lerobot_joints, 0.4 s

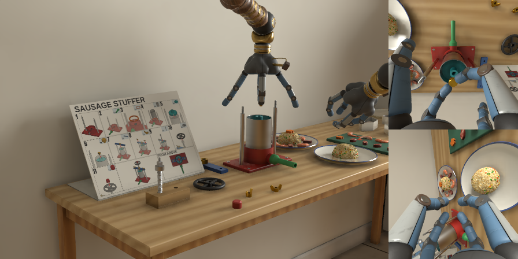R joints 93 58 -143 124 -21 -63 -51, 543 -338 166, 76 -16 -63, -33 75 -58, 37, tips 0 -28 179, 29 0 179, 0 29 179, -29 0 179. L joints 5 77 -105 70 83 -72 22, 705 -100 219, -1 1 -100, -70 71 2, 18, tips 0 19 162, 121 0 175, 0 -18 162, -126 0 173. Torso joints 535. Base. Camera -590 1339 591, 73 -64 -24, -66 -75 0
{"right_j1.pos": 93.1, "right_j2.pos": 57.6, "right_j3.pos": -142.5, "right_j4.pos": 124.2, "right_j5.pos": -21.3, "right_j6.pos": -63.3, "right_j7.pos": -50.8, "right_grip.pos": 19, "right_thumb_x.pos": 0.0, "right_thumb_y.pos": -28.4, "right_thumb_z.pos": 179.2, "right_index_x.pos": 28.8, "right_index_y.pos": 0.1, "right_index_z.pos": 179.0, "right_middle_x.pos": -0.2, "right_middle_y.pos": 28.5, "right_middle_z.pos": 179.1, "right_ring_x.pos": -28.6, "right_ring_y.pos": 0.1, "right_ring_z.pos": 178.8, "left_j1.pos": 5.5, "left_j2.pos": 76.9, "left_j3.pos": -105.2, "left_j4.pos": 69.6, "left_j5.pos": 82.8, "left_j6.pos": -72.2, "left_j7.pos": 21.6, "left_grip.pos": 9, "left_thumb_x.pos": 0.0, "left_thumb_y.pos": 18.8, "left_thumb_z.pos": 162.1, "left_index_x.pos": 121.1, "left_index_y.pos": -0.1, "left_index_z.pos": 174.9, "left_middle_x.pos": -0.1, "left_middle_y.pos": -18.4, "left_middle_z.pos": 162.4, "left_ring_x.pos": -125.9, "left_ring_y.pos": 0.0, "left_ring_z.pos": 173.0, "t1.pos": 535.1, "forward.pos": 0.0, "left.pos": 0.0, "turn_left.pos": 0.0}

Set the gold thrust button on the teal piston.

{"right_j1.pos": 93.1, "right_j2.pos": 57.6, "right_j3.pos": -142.5, "right_j4.pos": 124.2, "right_j5.pos": -21.3, "right_j6.pos": -63.3, "right_j7.pos": -50.8, "right_grip.pos": 19, "right_thumb_x.pos": 0.0, "right_thumb_y.pos": -28.3, "right_thumb_z.pos": 179.2, "right_index_x.pos": 28.6, "right_index_y.pos": 0.0, "right_index_z.pos": 179.1, "right_middle_x.pos": -0.2, "right_middle_y.pos": 28.6, "right_middle_z.pos": 179.2, "right_ring_x.pos": -28.9, "right_ring_y.pos": 0.1, "right_ring_z.pos": 179.3, "left_j1.pos": 5.4, "left_j2.pos": 76.0, "left_j3.pos": -105.9, "left_j4.pos": 69.0, "left_j5.pos": 82.0, "left_j6.pos": -70.6, "left_j7.pos": 21.6, "left_grip.pos": 2, "left_thumb_x.pos": 0.0, "left_thumb_y.pos": 16.6, "left_thumb_z.pos": 160.5, "left_index_x.pos": 121.0, "left_index_y.pos": -0.1, "left_index_z.pos": 174.9, "left_middle_x.pos": -0.2, "left_middle_y.pos": -14.2, "left_middle_z.pos": 159.6, "left_ring_x.pos": -131.8, "left_ring_y.pos": 0.0, "left_ring_z.pos": 168.5, "t1.pos": 535.0, "forward.pos": -0.1, "left.pos": 0.0, "turn_left.pos": 0.0}
